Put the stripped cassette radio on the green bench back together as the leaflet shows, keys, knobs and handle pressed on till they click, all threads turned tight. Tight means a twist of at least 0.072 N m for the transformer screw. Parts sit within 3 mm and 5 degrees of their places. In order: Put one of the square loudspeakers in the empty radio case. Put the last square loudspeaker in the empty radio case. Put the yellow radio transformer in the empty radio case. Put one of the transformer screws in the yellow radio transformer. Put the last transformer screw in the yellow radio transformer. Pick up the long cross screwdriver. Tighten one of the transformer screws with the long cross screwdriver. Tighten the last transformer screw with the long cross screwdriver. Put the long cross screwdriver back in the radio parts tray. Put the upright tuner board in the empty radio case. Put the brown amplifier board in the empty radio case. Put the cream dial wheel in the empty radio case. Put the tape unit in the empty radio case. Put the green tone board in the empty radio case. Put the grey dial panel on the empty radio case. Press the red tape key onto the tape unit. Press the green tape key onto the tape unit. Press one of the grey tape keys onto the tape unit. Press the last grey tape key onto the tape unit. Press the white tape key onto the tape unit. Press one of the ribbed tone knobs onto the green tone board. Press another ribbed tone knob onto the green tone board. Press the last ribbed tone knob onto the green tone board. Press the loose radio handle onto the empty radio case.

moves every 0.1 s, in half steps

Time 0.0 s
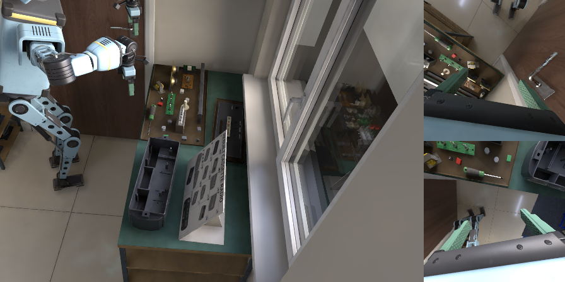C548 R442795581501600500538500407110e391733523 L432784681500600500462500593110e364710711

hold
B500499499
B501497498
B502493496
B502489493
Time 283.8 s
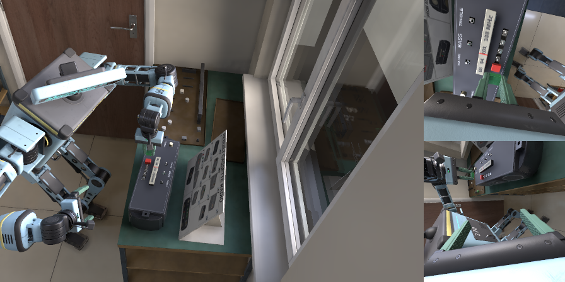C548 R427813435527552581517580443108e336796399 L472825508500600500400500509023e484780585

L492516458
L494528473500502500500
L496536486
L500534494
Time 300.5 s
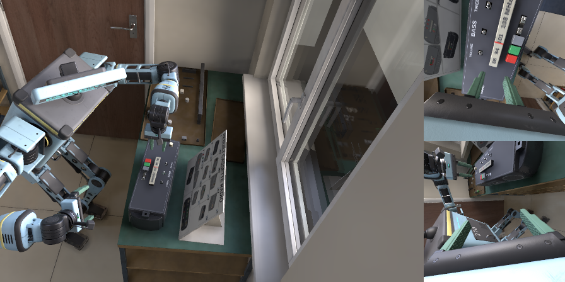C548 R427813435527552581517580443108e336796399 L483827520500600500400500508040e485782597

L559526609500498500500
L559528609500496500503
L559526609
L557526607503498500504
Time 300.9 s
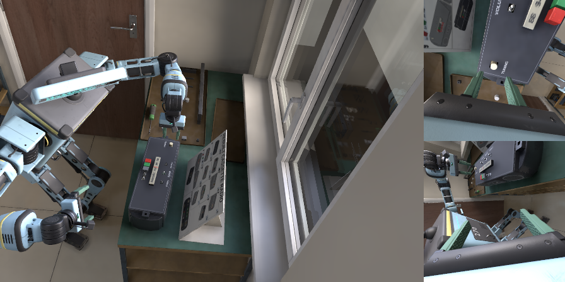C548 R427813435527552581517580443108e336796399 L495832541500600499400500506047e483788620

L554526602503498500500
L552530595e473514570
L543540578500498500500
L532550561
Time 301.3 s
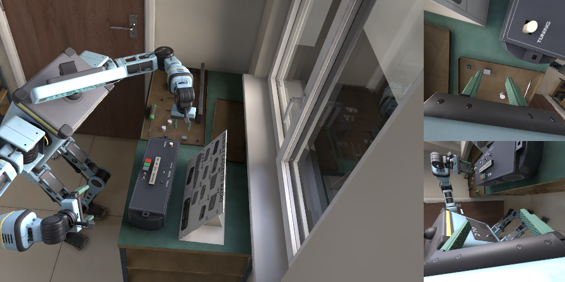C548 R427813435527552581517580443108e336796399 L507839564499600500400499505051e478792635

L521564543
L514570529501498499503
L509562516
L503546505
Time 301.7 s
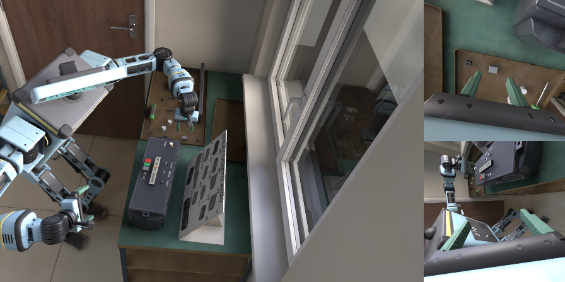C548 R427813435527552581517580443108e336796399 L511853571500600500400500504054e475798640

L500524500
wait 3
L500500500
hold
hold
L500508500500500500492
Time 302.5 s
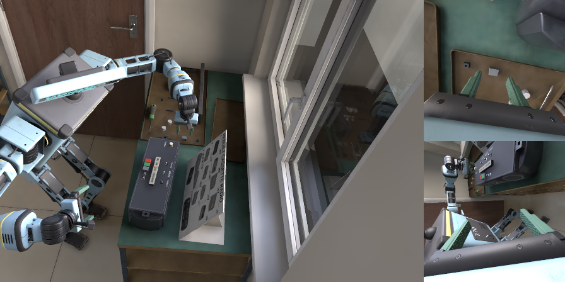C548 R427813435527552581517580443108e336796399 L511856571500600500400500504054e475799640

L500518503500498500482
L502530504500496500500
L502540504
L501540501500498500500e501508499
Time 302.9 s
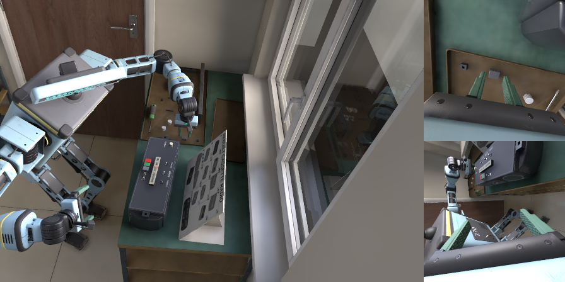C548 R427813435527552581517580443108e336796399 L511861572500600500400500502036e475801640

L500532500
L500516500
hold
hold
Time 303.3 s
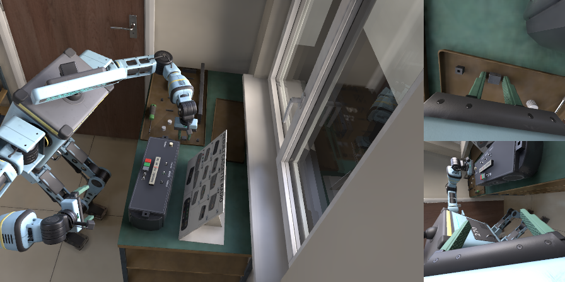C548 R427813435527552581517580443108e336796399 L511867572500600500400500501036e475802639

L500500500500500500478
hold
hold
hold
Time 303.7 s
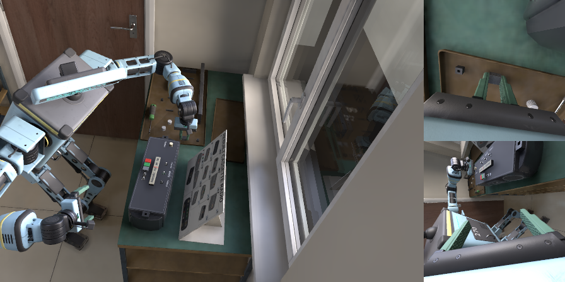C548 R427813435527552581517580443108e336796399 L511867572500600500400500501023e475802639

hold
hold
L500482500
L500458497
L497430489
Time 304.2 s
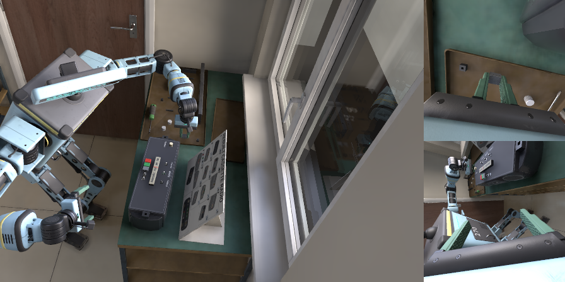C548 R427813435527552581517580443108e336796399 L511861571500600500400500501023e475801640

L490412481
L481406464500502500500
L474412448e517458466
L465422428501502501500
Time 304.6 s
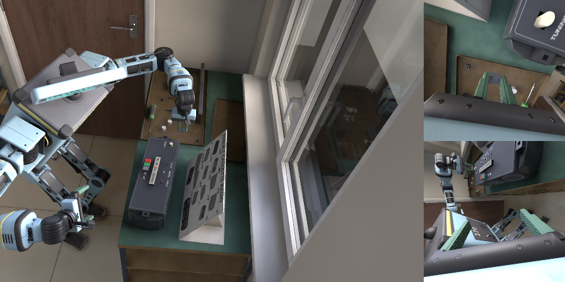C548 R427813435527552581517580443108e336796399 L506841562500600500400500502023e478793635

L458428415501504501500
L452436406
L451442402499504501500
L447452397
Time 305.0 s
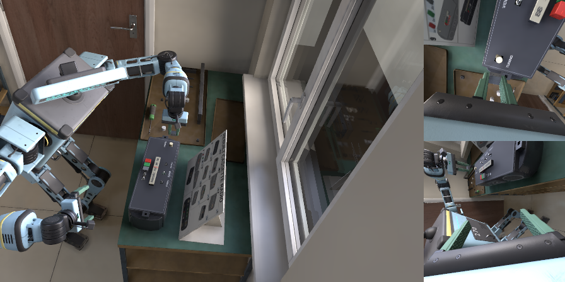C548 R427813435527552581517580443108e336796399 L496828542499600500400499505023e483786619

L446462393500504500500e514468400
L446476390500504500500e508474398
L444490388e503484395
L443506390499502501500e497494395
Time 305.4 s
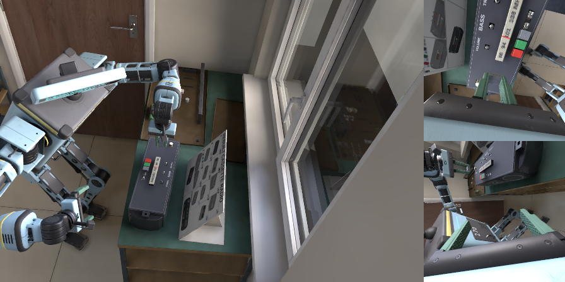C548 R427813435527552581517580442108e336796399 L483823518499600501400499507023e485781597

L444516391500504500500e490498394
L447524397500504500500e484504400
L452524406
L465522431499502499500
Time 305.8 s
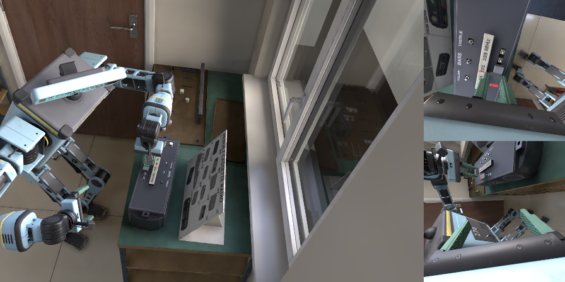C548 R427813435527552581517580442108e336796399 L472828497499600501400499509023e482781574

L476518455
L489520477
L495524490
L499516499
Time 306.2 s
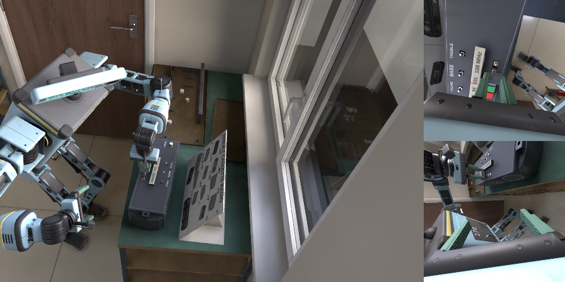C548 R427813435527552581517580443108e336796399 L470833492499600501401499510023e480783568

L500506500
hold
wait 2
L501502501
L501506501
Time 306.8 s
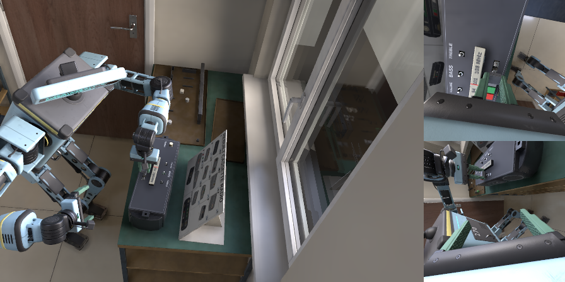C548 R427813435527552581517580443108e336796399 L470833492499600501401499510023e480784568

L501510501
L500510500
L500510500
L500508500
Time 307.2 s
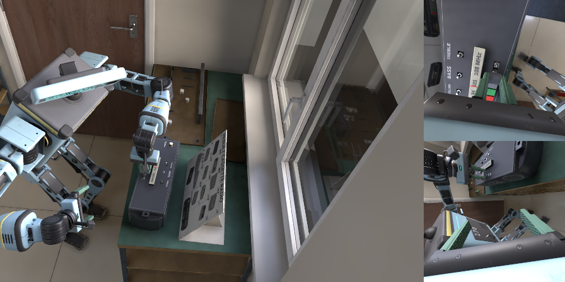C548 R427813435527552581517580443108e336796399 L470835492499600501401499510023e481785568

L500508500
L500508500
L500508500
L500506500
